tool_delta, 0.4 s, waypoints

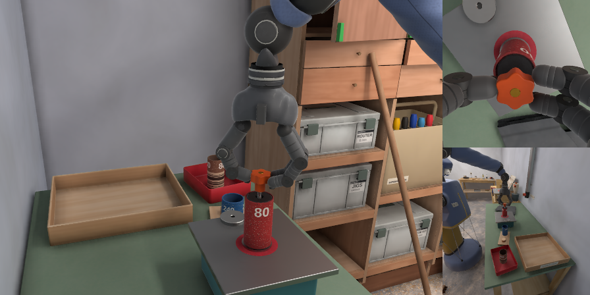R 78 297 651, 1 100 0, 97 -1 -23, 30, tips 0 -28 159, 15 24 161, -15 24 160. Camera 1338, 1 34 94, 100 -2 0

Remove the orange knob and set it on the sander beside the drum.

R500500500501500494481t500516491i500486493m500487493
